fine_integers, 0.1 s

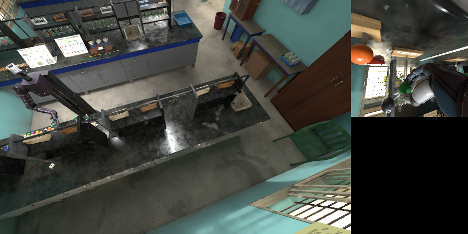R 427 -44 125, 89 -19 42, 44 64 -64, 22, tips 14 21 104, 21 56 106, 5 56 105, -9 36 47, -18 35 43. Base. Camera 1461 1370 1736, -44 11 -89, 23 97 0
42743,-4402,12541,-3290,11336,-8743,2198,1409,2136,10435,2053,5567,10563,460,5622,10489,-885,3600,4660,-1835,3496,4251,0,0,0

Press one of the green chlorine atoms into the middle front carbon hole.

43267,-2658,10945,-5038,9594,-8942,721,1581,3632,10031,1909,4741,10329,529,5016,10265,-860,3578,4675,-1800,3494,4250,1,4,0
